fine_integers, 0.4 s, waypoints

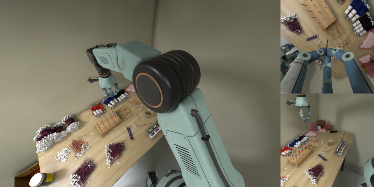R 461 359 325, 0 -2 -100, 86 -51 1, 0, tips 0 -9 147, 5 3 146, -5 3 146. Base. Camera 49 206 796, 65 -3 -76, -5 -100 0
46070,35871,32527,27124,15507,-195,0,0,-893,14713,536,307,14609,-550,318,14585,0,0,0

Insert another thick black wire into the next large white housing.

43401,27223,32468,21062,23257,-593,0,0,-345,14442,-141,-74,14194,187,-71,14159,-28,5,0
